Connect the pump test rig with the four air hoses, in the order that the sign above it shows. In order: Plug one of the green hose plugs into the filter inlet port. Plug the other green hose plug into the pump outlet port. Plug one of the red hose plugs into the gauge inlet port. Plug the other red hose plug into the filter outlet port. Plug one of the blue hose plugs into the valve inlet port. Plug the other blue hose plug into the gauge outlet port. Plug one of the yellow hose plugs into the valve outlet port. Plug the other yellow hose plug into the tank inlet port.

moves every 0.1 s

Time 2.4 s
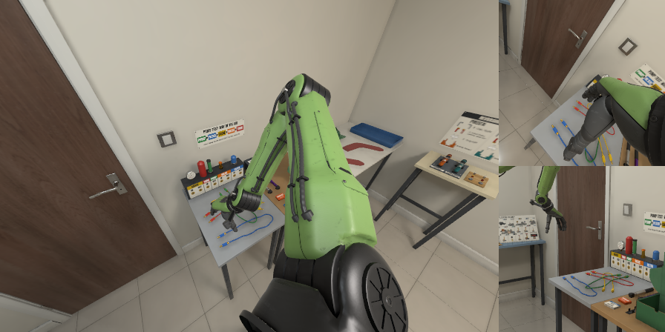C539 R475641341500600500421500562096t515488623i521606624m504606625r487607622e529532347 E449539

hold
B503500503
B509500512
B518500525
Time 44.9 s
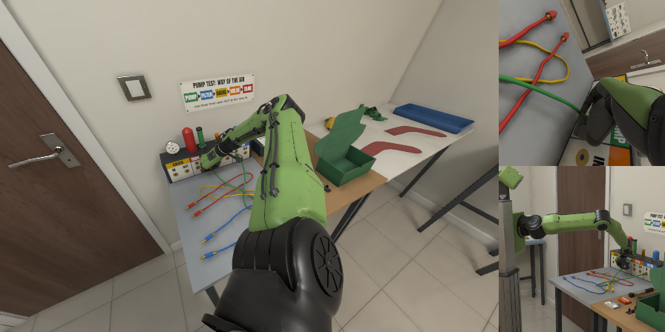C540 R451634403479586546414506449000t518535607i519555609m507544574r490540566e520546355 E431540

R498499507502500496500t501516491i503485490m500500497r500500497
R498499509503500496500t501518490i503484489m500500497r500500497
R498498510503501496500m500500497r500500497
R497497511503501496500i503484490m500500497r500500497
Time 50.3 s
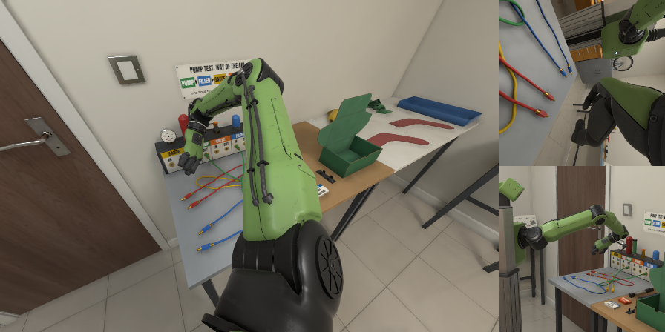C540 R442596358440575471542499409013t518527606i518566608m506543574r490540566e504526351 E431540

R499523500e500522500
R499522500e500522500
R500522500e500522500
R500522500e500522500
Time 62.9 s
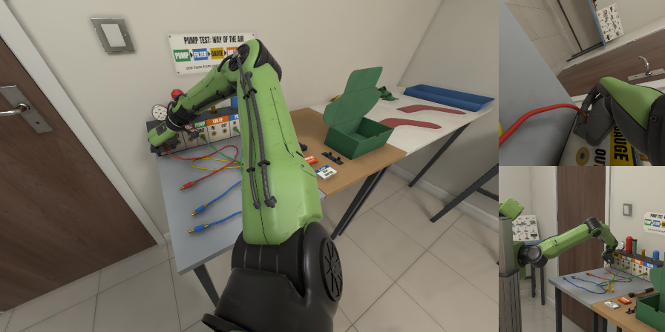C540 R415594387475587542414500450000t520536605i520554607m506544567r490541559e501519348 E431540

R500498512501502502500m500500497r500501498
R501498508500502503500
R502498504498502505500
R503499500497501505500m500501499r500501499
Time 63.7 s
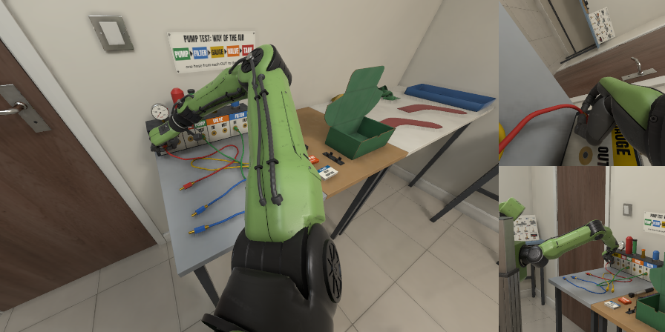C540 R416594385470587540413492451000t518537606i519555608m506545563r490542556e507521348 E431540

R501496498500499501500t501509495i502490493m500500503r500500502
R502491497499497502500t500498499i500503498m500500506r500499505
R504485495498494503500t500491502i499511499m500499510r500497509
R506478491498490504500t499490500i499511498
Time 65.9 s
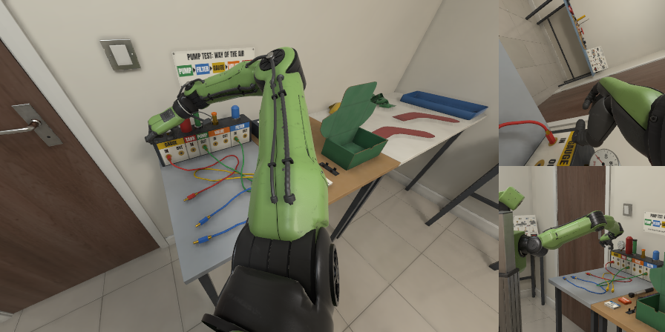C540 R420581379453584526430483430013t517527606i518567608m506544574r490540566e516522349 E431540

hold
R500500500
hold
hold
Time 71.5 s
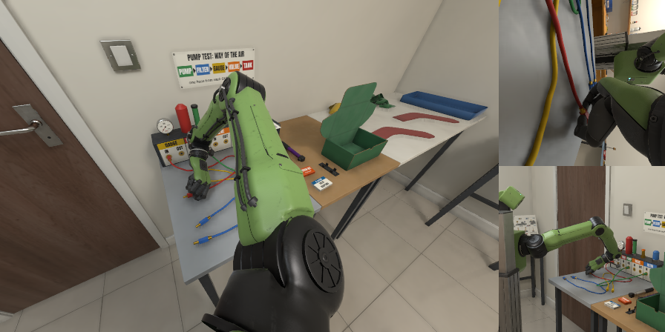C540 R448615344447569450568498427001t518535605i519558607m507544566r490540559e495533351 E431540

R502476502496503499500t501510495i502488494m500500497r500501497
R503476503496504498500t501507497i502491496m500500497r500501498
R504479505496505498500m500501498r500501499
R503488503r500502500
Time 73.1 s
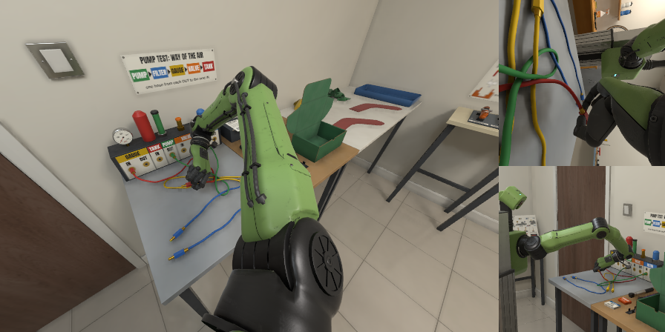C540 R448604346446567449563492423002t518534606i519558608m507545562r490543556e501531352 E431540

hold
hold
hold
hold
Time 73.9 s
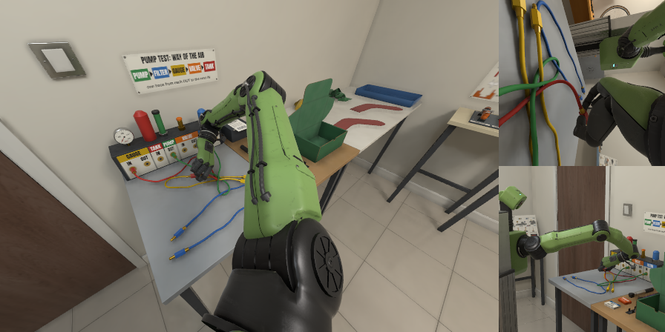C540 R451603358440570462545490411002t519534606i519558608m507545562r490543556e506533353 E431540

R514494550501527496500i501491495
R515493551501528496500t500510495i501489493
R515493551501528496500t500512494i502487492
R515493551501529497500t500514493i503485491
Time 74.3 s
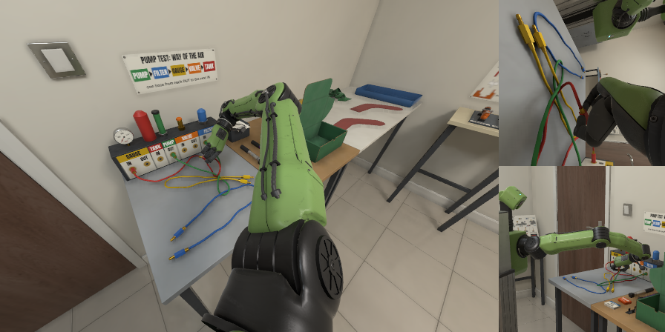C540 R457600381434574489505490401002t518534606i518558608m507545562r490543556e517539354 E431540

R516494551501530497500t501516491i504483489
R516495551501530497500i503484490
R514497550501531497500t500512494i502487492
R511501548501531497500t501514493i503485491
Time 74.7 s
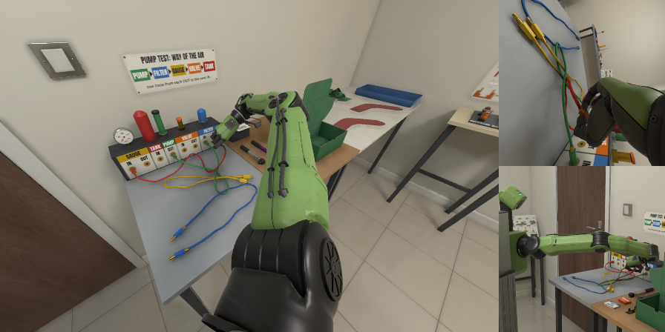C540 R463598404439577519461491408002t518535606i521557608m507545562r490543556e523544354 E431540

R506509543502530496500t501512494i501487492
R501515538503527494500t502514493i501485491
R495518527504520493500t502516491i503484489
R491517517505513494500t502518489i504482487
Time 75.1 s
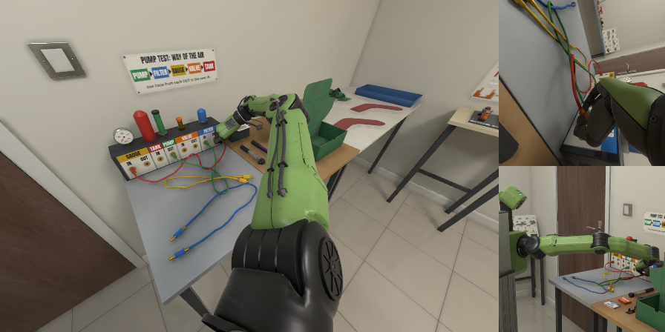C540 R464605418455580541432499427002t518535606i518558608m507545562r490543556e524546354 E431540

R490515510505508495500t502519489
R492512506504505496500i504481487
R495507503502503497500t501517490i503483488
Rt501513493i503486491m500501499r500500499
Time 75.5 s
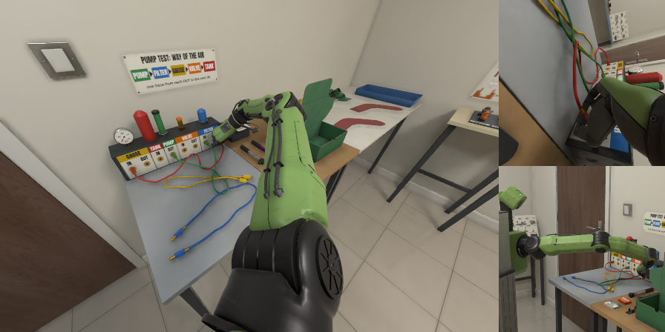C540 R461609421463580547427506432002t519535605i519558608m507545562r490544556e522545355 E431540

Rt500508496i502490494
Rt500508497i502491495
hold
Rt500508496m500499501
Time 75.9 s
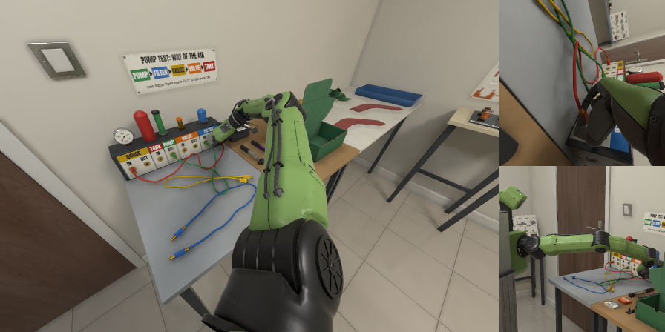C540 R461609421463580547427506432003t518534606i520558608m506546562r490543555e521545355 E431540

hold
R498500503502501498500
R496500505503501496500
R495500505503501495500
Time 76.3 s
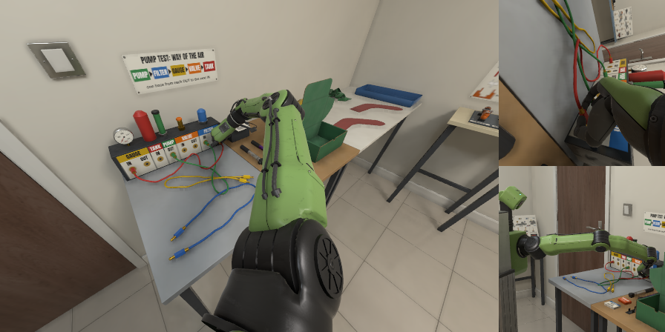C540 R460609422466580550426511433002t518534606i520558608m507545562r490543555e520544355 E431540

R496499504503501496500
R497499504503500496500
R497499504503500496500t501510496i501490495r500500501
R496500504503500496500
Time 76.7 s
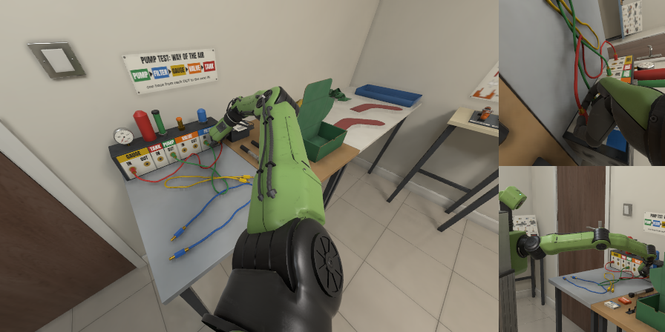C540 R459609424471580553427517434002t519534606i520558608m507545562r490543555e516542355 E431540

R496499504503500496500
R496499505503500497500t500512494i500488493
R495500505503500497500t500514493i501486492
R496500504t500516491i502484490
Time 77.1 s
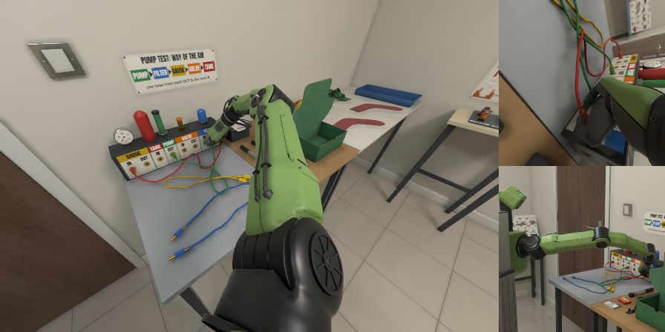C540 R458609425474579556428523434002t519534606i518558608m507545562r490543556e513541355 E431540

Rt501518490i504482489
R498499503501501500500t501520488i504480487
Rt501521487i504480486
Rt501520488
R500499501500500501500t500515492i503485491m500499503r500499502
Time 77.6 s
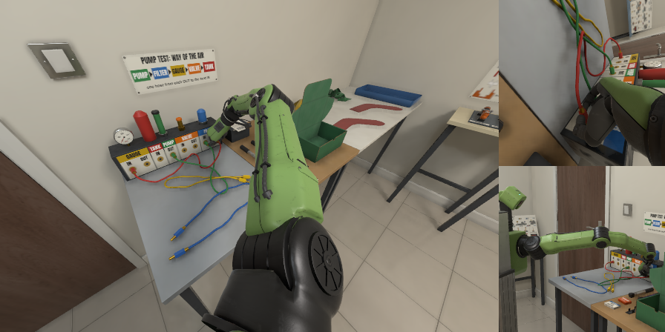C540 R458609426474579556428523434001t520535606i519558608m507545562r490543556e512541355 E431540

R502499499499499502500t498504498i500497497m500499506r500497506
R503499497497500503500t498495502i499505500m500499510r500499507
R505499494495502505500t498494502i499507500m500500509r500498507
R506499492492504506500t499494502i499506500r500499505
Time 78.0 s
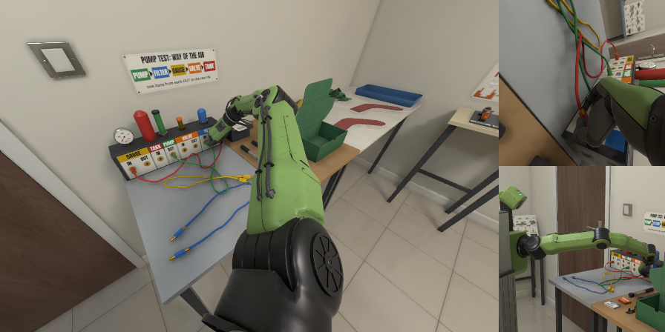C540 R459609424471580552427517434007t517531607i518562608m507543572r490541563e516542355 E431540

R508500492491505507500t500498499i500503500
R505500495494503504500
R502500498497501502500i500499500
hold
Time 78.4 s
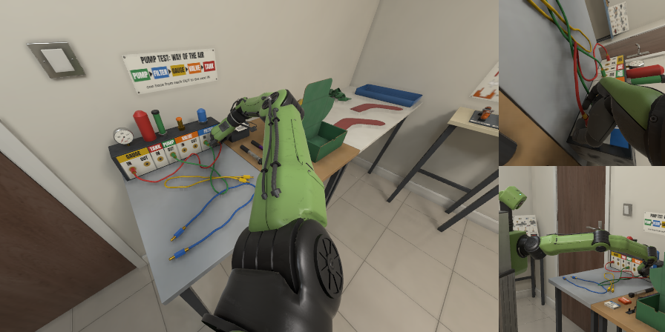C540 R461609422468582547423506436010t517529606i518565608m507544574r490540566e520543355 E431540

R499500499500500500500
Rt500504500i500496500
Rt500505500i501495500
Ri501495500
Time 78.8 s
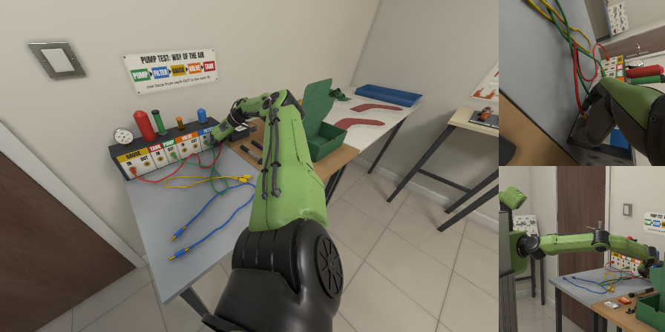C540 R461609422468582547423506436006t517532606i518562608m507544574r490540566e520543355 E431540

R500500499i501495500
Rt500502500i500495500
Rt500502500i500495500
R500500500t500503500i500495500
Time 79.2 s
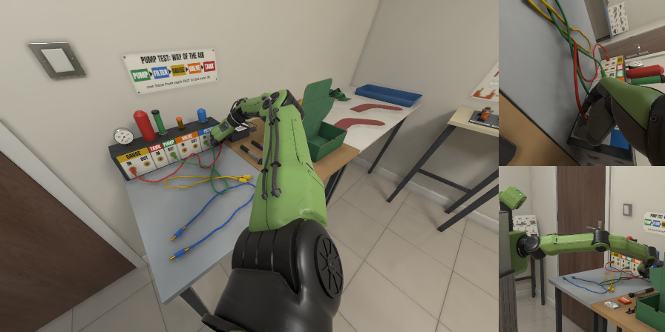C540 R461609421468583546423506436000t517535607i519556608m507544574r490540566e520543355 E431540

Rt500503500i500499500
Rt501502498i501496498
Rt501508495i502491494m500500497r500500497
Rt502513492i503486491
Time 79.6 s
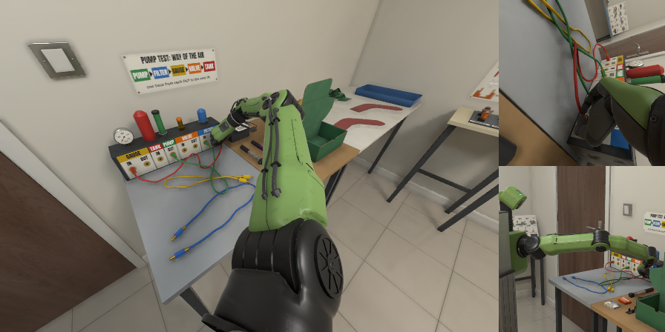C540 R461609422468582547423506436000t518536606i519554608m507544574r490540565e520544355 E431540

Rt502515491i503485490m500500497r500500497
Rm500500497r500500497
Rt501510495i502489494m500500497r500500497
R499500500501500499500t500507497i501492496m500500497r500500497
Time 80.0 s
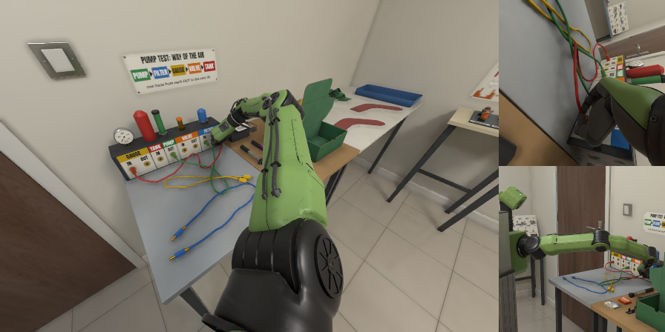C540 R461609422468583546423506436000t518537606i519553608m507544569r490540561e520544355 E431540

R498499502502500498500m500500497r500501497
R497499503503500497500t501508496i502491495m500500497
R495499505503500496500t501510495i502489494m500500497r500501497
R494499506504501496500t501512494i503488493m500500497r500501498
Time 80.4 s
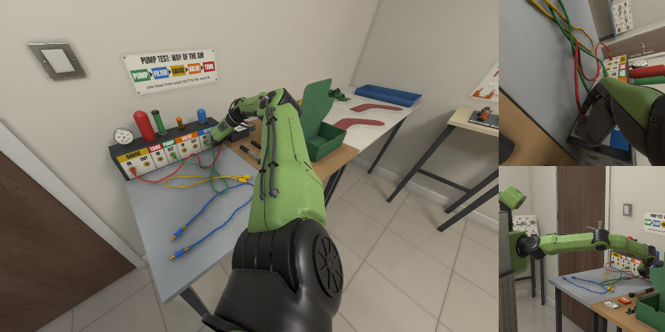C540 R460609422471582548424511436000t518536606i520553608m507544566r490541558e517542355 E431540

R495499507504501497500t501514493i502487492
R495499507503500497500t501515492i503485491m500501498r500501499
R494498507503500497500t501516491i503484489r500501499
R493497507503501497500t501516492
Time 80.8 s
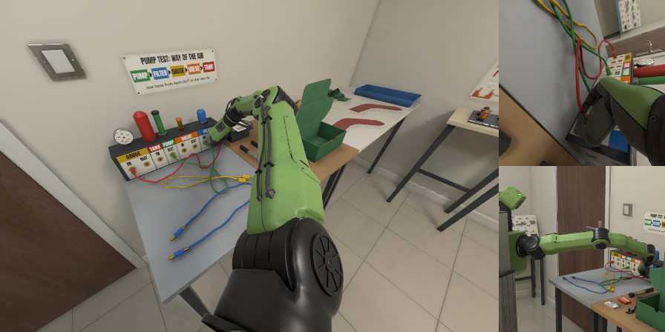C540 R459609424474582551425516436000t519537604i519553607m507545563r490543556e514541355 E431540

R493498506503501497500i503484490
R493498505
R493498506503500498500
R494498507503500498500
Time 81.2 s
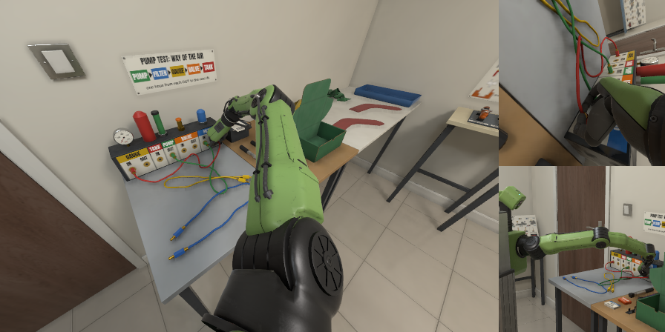C540 R458609425476581553425519437000t520537604i520553607m507545563r490543556e512541355 E431540

hold
R494497506501501499500
R496497504500501501500
R498497502498501502500
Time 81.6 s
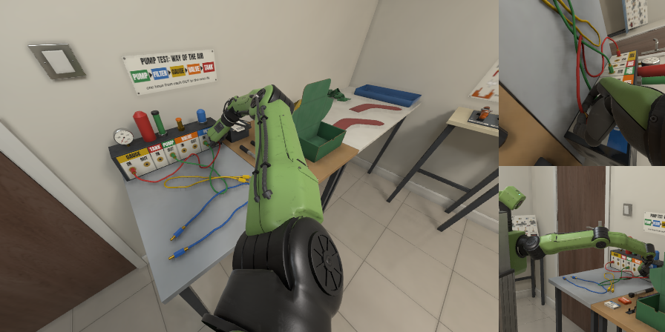C540 R458609425476581553425519437000t520537604i520553606m507545563r490543556e512541355 E431540

R499497500497501503500
R500498499497501503500
R499498499
hold
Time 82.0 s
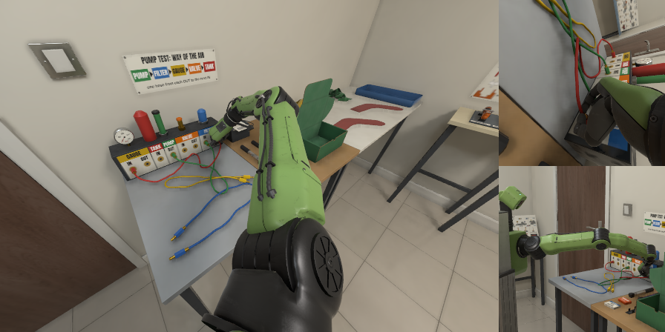C540 R460609424473582551424514437000t519537605i519553607m507545563r490543556e516542355 E431540

R499499500500500500500
hold
R499499501
hold
R499499500500500500500t500510495i502491493m500499502r500499502
R500498499500499500500t499499499i500503498m500499506r500499505
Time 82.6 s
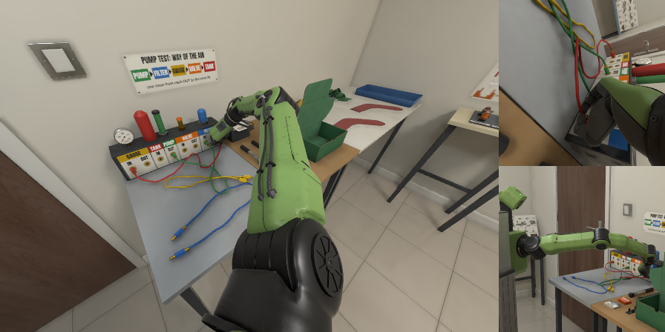C540 R460609423473582550424513437000t519537605i519554608m507544564r490542557e516542355 E431540

R501492498499497501500t498492502i498512500r500498509
R502485495497495502500t498490502i498513500m499500508r500498508
R503478489496491503500r500499505
R502476481495486504500i500503500m500500505
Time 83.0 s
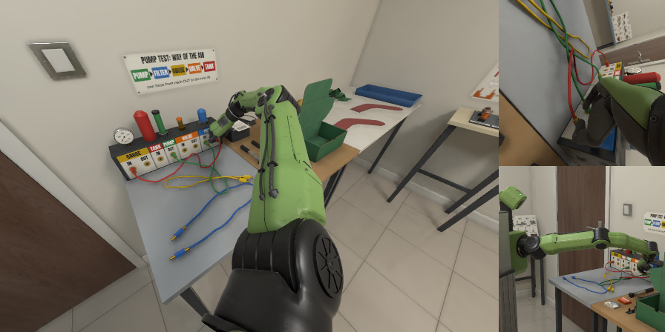C540 R461602420465583543431508428013t517527607i517567608m506544573r490540566e517541355 E431540

R497477467493478504500t500499500m500500502
R493480454492472505500
R489488445492469504500
R486497442492469504500
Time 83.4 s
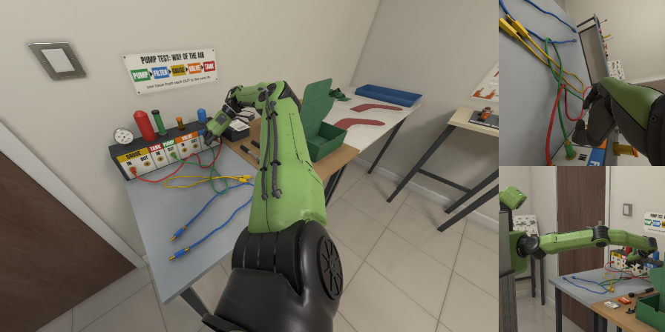C540 R457596400448584516464496407013t517527607i518567608m506544574r490540566e517538354 E431540

R485503441493470503500
R486506441494470504500
R487508441494471504500
R488508441495473504500
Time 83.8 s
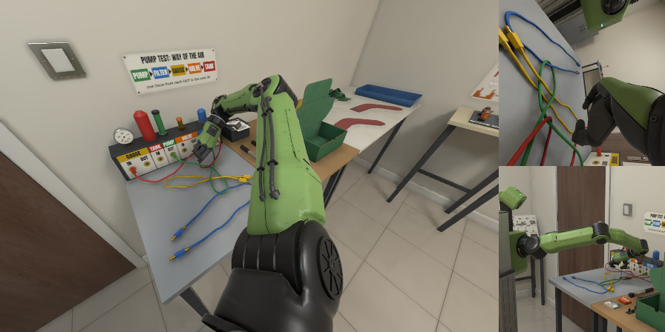C540 R451598374443581485506486401013t517527607i518567608m506544574r490540566e514535353 E431540

R489508441495474504500
R490509441496474505500
R491508441497475506500
R492507440497476506500
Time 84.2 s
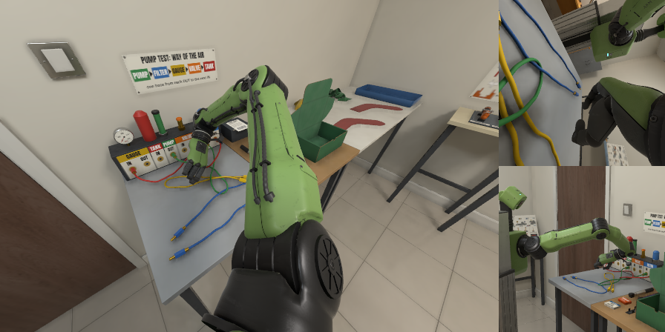C540 R447601348447575460543484411013t517527607i518567608m506544574r490540566e507530352 E431540

R494507440498476507500
R496507440499476508500
R497506442501477508500
R499505444502478509500
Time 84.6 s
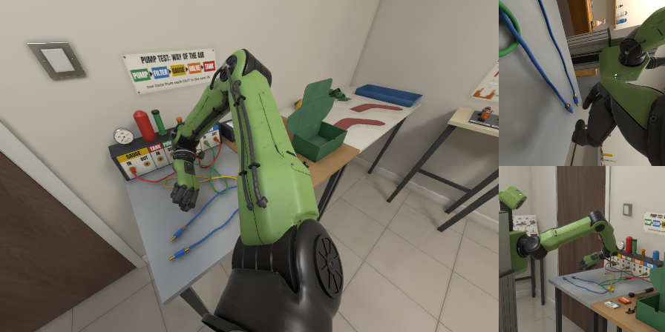C540 R446604322456570443572490432013t517527607i518567608m506544574r490540566e497523348 E431540

R501504453502481508500
R502503465502485507500
R501502482502492504500
hold
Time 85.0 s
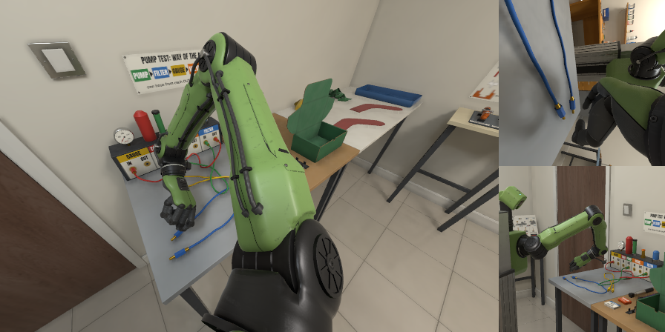C540 R447605309461568438584498446013t517527607i518567608m506544574r490540566e489516343 E431540

R500500500
hold
R500501500
R501507502499499501500
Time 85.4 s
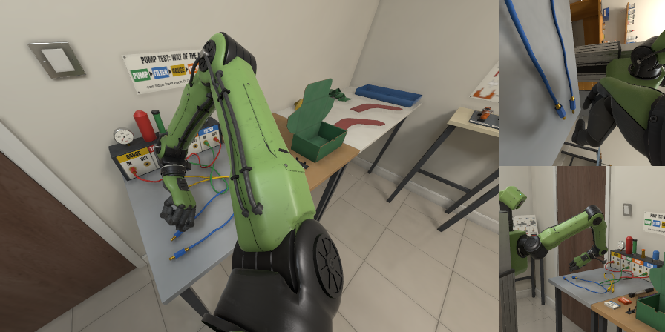C540 R447606310461568438584498446013t517527607i518567608m506544574r490540566e488516343 E431540

R503514503498498501500
R503517504498498501500
R502516503499498501500
R501514501501499501500
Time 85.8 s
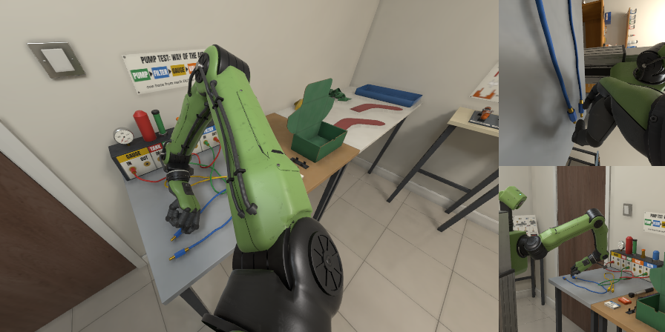C540 R448612311462566435585498448013t517527607i518567608m506544574r490540566e486521344 E431540

R501512500502499500500
R500509500
R500507500502500499500
R500506500
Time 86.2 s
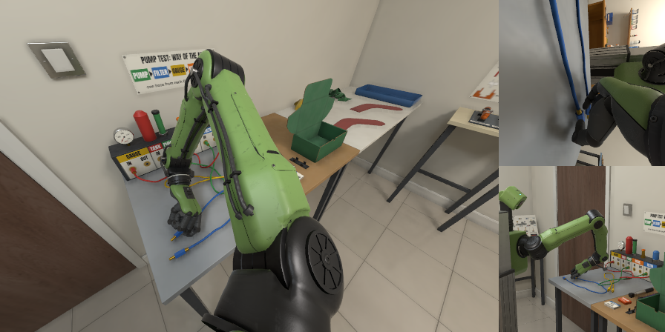C540 R448616311463568437586499449013t517527607i518567608m506544574r490540566e483522344 E431540

R500506499502500500500
R500504500501500500500
R500501500
hold
Rt501501500
Rt501504500i500496500
